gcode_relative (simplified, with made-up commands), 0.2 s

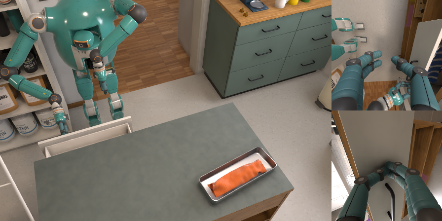R 559 -257 775, 89 1 -47, -47 -1 -89, 0, tips 0 -2 144, 12 5 146, -12 6 146. L 392 20 905, 8 0 -100, 100 -1 8, 20, tips 0 19 145, 12 -18 147, -12 -18 146. Base. Camera 1640 -44 2101, -62 22 -76, 34 94 -1

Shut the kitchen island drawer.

T1 G91 G1 X18.4 Y0.8 Z-0.1 A0.2 B-0.7 C0.0 S0.0
T1 M100 (thumb) 0.0 -3.0 0.0
T1 M100 (index) 0.0 2.0 0.0
T1 M100 (middle) 0.0 2.0 0.0
T2 G91 G1 X0.0 Y0.0 Z0.0 A0.0 B0.0 C0.0 S20.1
